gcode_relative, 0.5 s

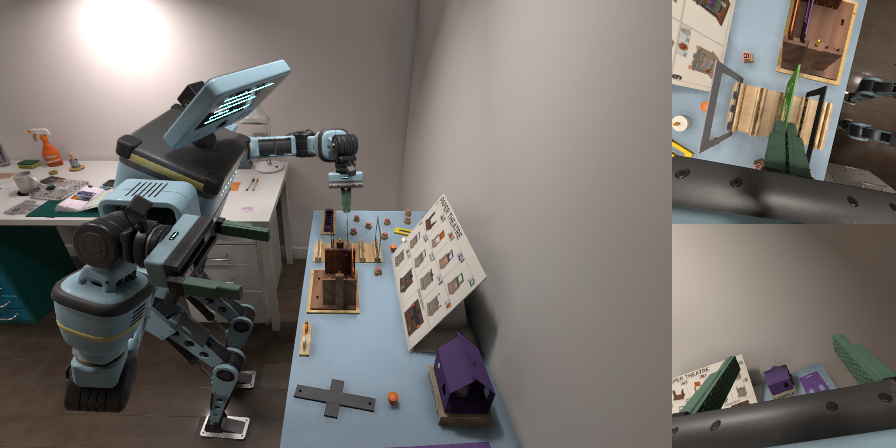R 366 -543 464, 99 -12 -9, -13 -99 -8, 110. L 512 102 183, 4 -32 -95, -100 0 -4, 1. Base. Camera 499 -947 778, -2 85 -53, 100 2 0

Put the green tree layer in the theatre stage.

T2 G91 G1 X-7.0 Y-62.2 Z92.3 A-0.2 B1.0 C-0.1 S0.0
